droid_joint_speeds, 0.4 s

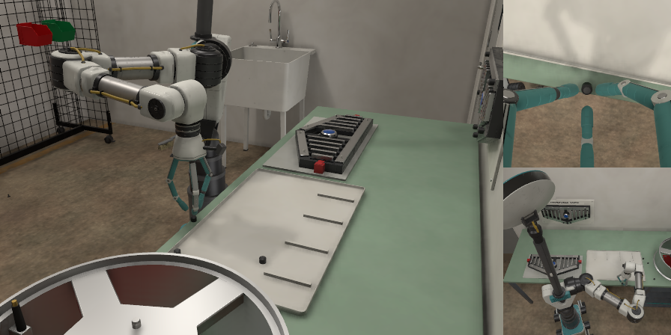R joints 90 147 -89 122 -87 84 -79, 84 -564 41, 0 0 -100, -59 -81 0, 25, tips 0 -19 199, 16 9 199, -16 10 200. Torso joints 265. Base. Camera 349 -1563 611, -10 91 -41, 99 11 0

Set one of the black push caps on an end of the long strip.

[-0.49, -0.01, -0.14, 0.00, 0.15, -0.56, -0.10, 0.86, 0.000, 0.000, 0.000, 0.000, 0.000, 0.000, 0.000, 0.000, 0.000, 0.000, 0.000, 0.000, 0.000]
